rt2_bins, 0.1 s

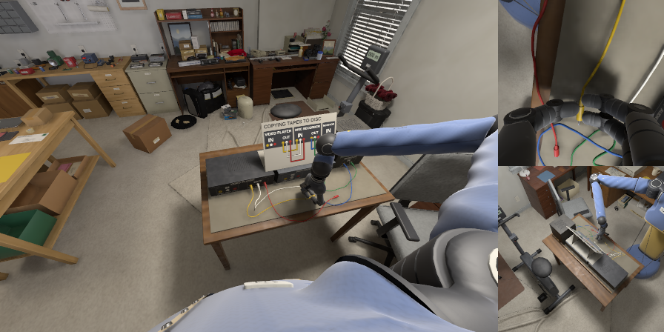R 510 -450 32, 2 -12 -99, 98 20 -1, 3, tips 0 -14 159, 15 10 160, -15 12 160. Base. Camera 132 -27 809, 65 -15 -75, -23 -97 0

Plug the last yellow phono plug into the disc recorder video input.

0 129 131 134 128 128 148 255 128 128 128 128 128 128 128 128 128 128 128 128
